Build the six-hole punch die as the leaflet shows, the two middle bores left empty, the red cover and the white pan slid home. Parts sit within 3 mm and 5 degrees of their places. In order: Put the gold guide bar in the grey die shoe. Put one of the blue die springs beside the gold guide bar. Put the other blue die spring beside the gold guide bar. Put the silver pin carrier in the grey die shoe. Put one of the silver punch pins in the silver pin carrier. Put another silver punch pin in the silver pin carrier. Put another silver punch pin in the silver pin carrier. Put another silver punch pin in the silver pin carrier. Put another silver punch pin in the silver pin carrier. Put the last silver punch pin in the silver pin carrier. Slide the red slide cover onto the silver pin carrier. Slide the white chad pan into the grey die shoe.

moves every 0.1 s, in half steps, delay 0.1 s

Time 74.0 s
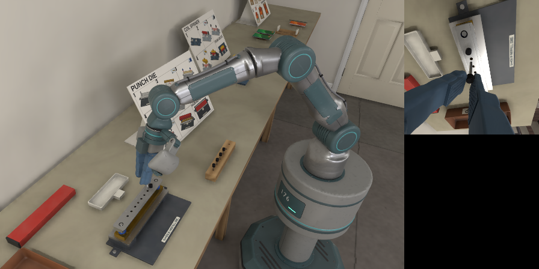C536 R467669421479595478559495419010e568585465

R502498500
R502502500
R502506500498500500500
R504508500
R504508502498500502500
R504508500
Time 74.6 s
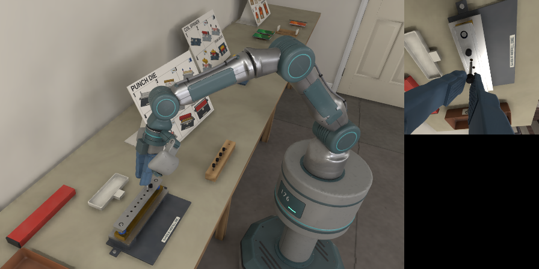C536 R467670421479595477559494419010e568585466

R502506500
R502508500
R502508500
R502508500
R502508500
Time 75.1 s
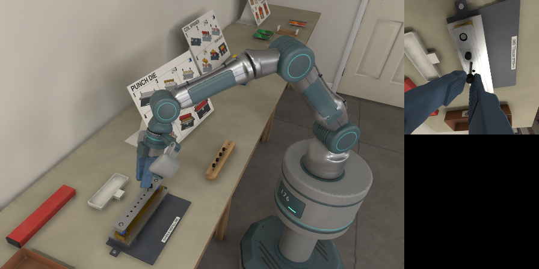C536 R467673421478595477559494419010e567586466

R502508500
R502508500
R504508500
R504508500
R502508500
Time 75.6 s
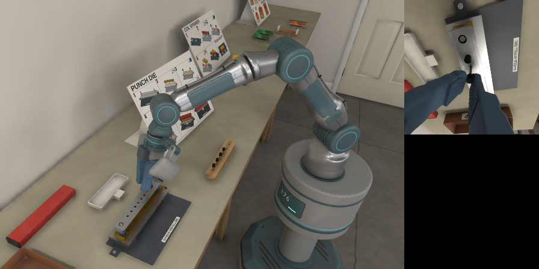C536 R467676421478595477559494419010e567586465

R502508500
R502508500
R502508500
R502508500
R502508500
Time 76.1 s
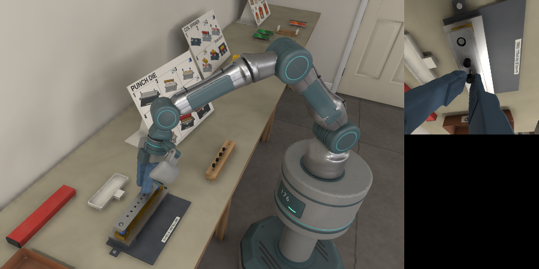C536 R467679421478595477559494419010e566587465

hold
hold
R504500500500500500510
R504500500500500500509
hold
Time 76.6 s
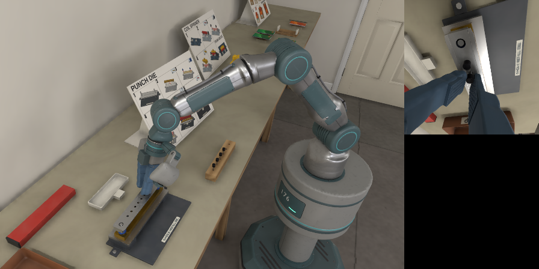C536 R467680421478595476559494419015e566587465

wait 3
R504496499
R506492497
R512474503
R520458519500502500500
R545468546500508500500
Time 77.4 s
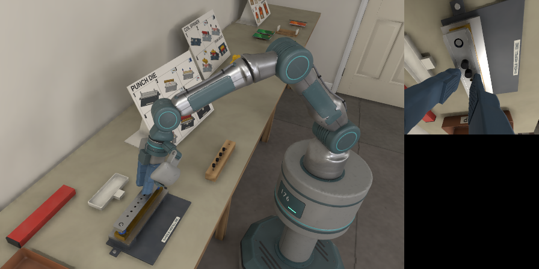C536 R468678421478595477559494419019e567586465

R570490569500512500500
R584502585500516500500
R586506589502518500500
R588508589502518498500
R588510589502520498500
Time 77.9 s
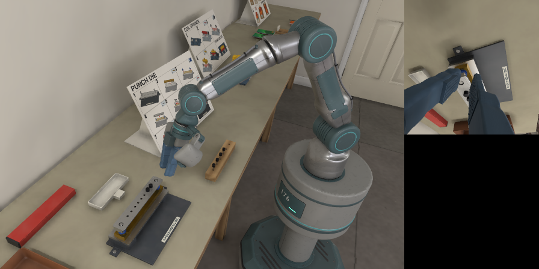C536 R486676439475594479549494413019e584572475

R588510589502522498500
R588508589502522498500
R588508588502520498500
R586508587502518496500
R579508580502516496500
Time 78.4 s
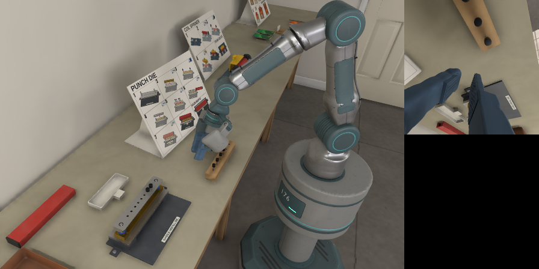C536 R509679463472595485531494405019e604564484

R568508569502514498500
R555506557502510498500
R545504546502506498500
R532502534502504498500
R521500523
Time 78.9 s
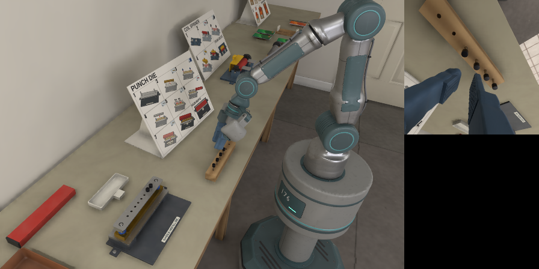C536 R526681481471595488521494402019e618561488

R513500512
hold
R502498500500502500500
hold
R502500500
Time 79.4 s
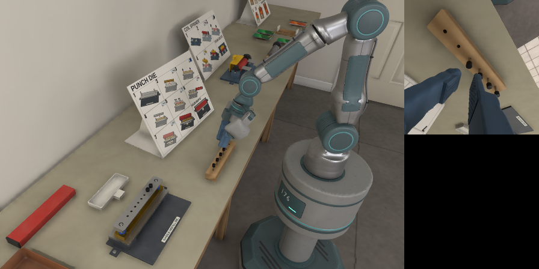C536 R529682484472595489519495402019e620560488

R502520500
R504540502
R501540504
R501526506
R501512504
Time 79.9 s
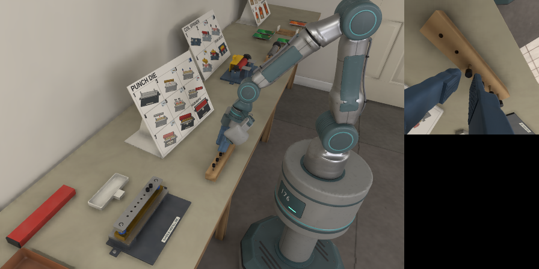C536 R529689484472595489519494402019e615561488

hold
hold
R504496499500500500481
hold
R502498500
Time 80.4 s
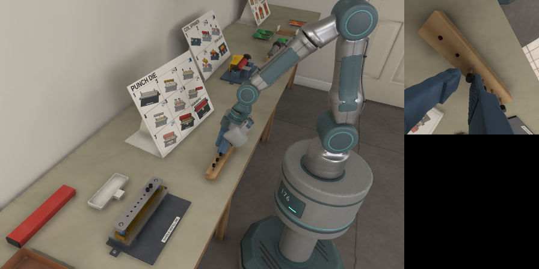C536 R529690485472595489519494402019e613561488

hold
hold
hold
R502474500
R500450498
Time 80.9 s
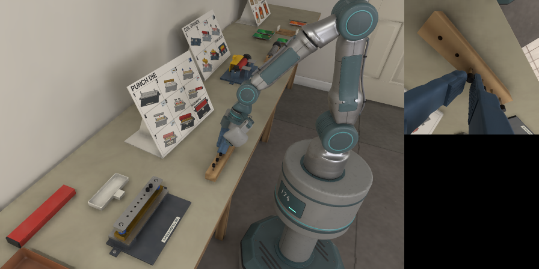C536 R529690485472595489519494402010e613561488

R495426491500496500500
R482416480500494500500
R458420452500490500500
R432436427500486500500
R417460409500484500500
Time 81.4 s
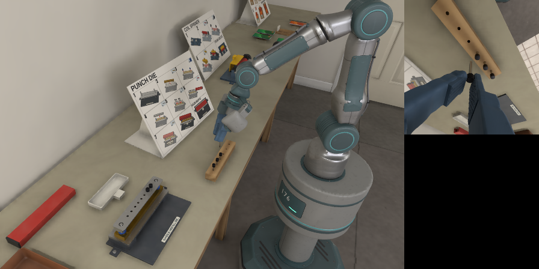C536 R523671478472595488525495403010e622560487

R411480402498482500500
R412492400498480500500
R411494402498480502500
R412494400498480504500
R412496400498480502500
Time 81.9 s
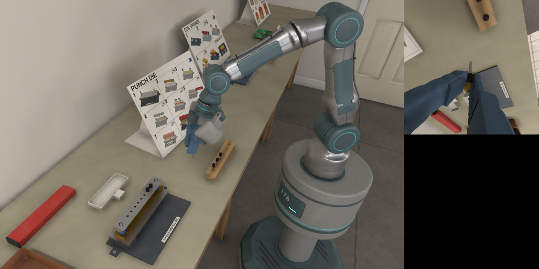C536 R498666452476596484541495409010e600565481

R411498402498480502500
R411498404498482502500
R419496409498484502500
R428498418498488502500
R440500434498492502500
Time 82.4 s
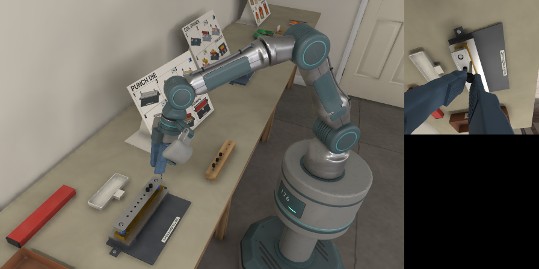C536 R475665427479596480555495417010e577577470

R454506448498494502500
R470512468498496502500
R484516482498496502500
hold
R500500498
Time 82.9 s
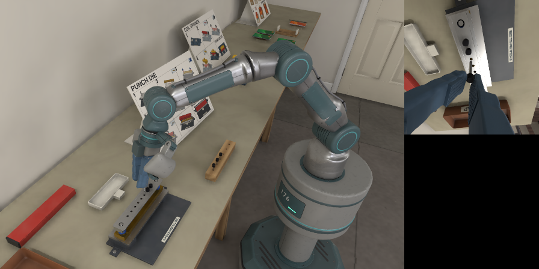C536 R465668416480595478559494419010e566588463

hold
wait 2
R502502500
R504506502498500502500
R504508502496500501500
R502506502
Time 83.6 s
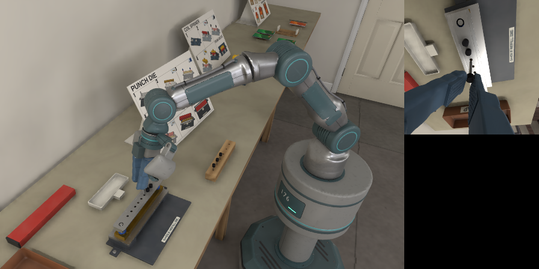C536 R465670416479595477559494420010e566588463

R502508500
R502510500
R502508500
R502508500
R504508500
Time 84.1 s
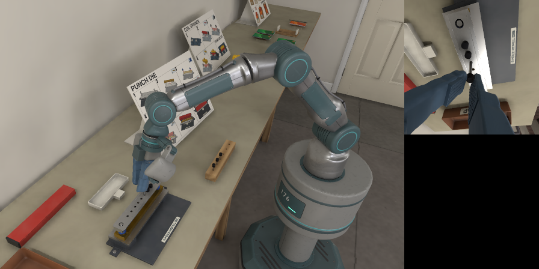C536 R465672417479595476559493420010e565588463

R504510500
R502508500
R502508500
R502508500
R502508500
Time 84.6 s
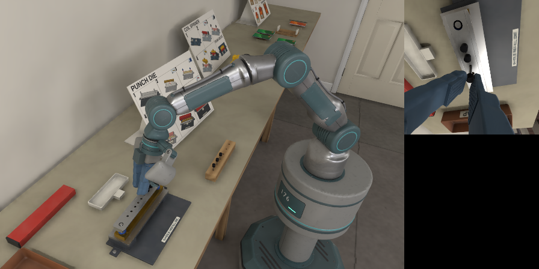C536 R465675417479595476559493420010e565589463

R502508500
R502508500
R502508500
R502508500
R502508500
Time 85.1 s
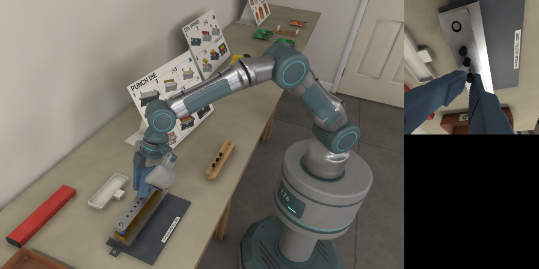C536 R465679417479595476559493420010e564589463

R504508500
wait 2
R502500500
hold
R502500500500500500510
R502500500500500500509
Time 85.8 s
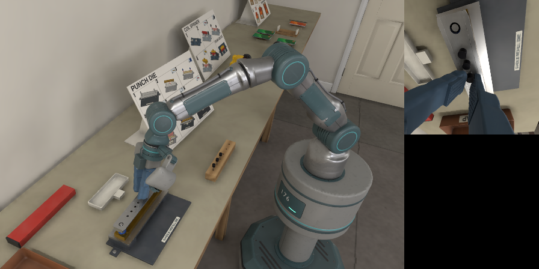C536 R465680417479595476559493420010e564590463

hold
hold
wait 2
R502498498
R504492499
R512474503500502500500
